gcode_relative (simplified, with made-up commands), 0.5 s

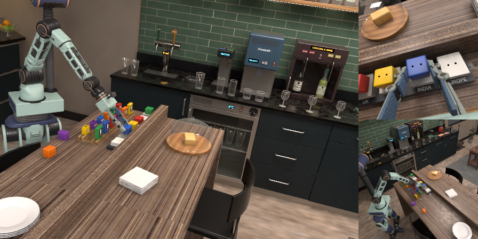R 580 330 86, 55 45 -70, 63 -78 0, 47. Base. Camera 2030 -442 842, -73 57 -39, 57 81 12

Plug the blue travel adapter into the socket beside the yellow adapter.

G91 G1 X1.2 Y0.0 Z-23.6 A-1.0 B1.4 C-0.3 S37.7
